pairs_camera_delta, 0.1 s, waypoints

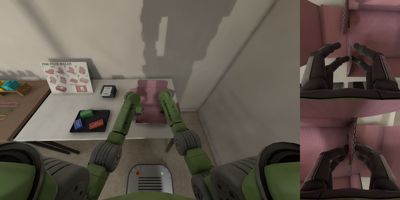R 135 94 882, 13 47 87, 99 -5 -12, 0, tips 15 -8 146, 18 7 140, -18 29 147, -18 -22 147. L -102 103 816, 1 44 90, 100 3 -3, 31, tips 18 16 146, 18 -31 147, -18 -8 141, -18 8 141. Base. Head 0 52. Camera 777, 0 -62 -79

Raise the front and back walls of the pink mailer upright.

R: position x=+3 y=+8 z=+7 rotation rx=-0.4 ry=+0.0 rz=-0.4 thumb thumb_x=+0 thumb_y=+7 thumb_z=-3 index index_x=+0 index_y=-10 index_z=-4 middle middle_x=+0 middle_y=+0 middle_z=+0 ring ring_x=+0 ring_y=-1 ring_z=+1 | L: position x=+0 y=+0 z=+1 grip=+1 thumb thumb_x=+0 thumb_y=+0 thumb_z=+0 index index_x=+0 index_y=+0 index_z=+0 middle middle_x=+0 middle_y=+11 middle_z=-5 ring ring_x=+0 ring_y=-10 ring_z=-4 | base forward=+0 left=+0 turn_left=+0.0
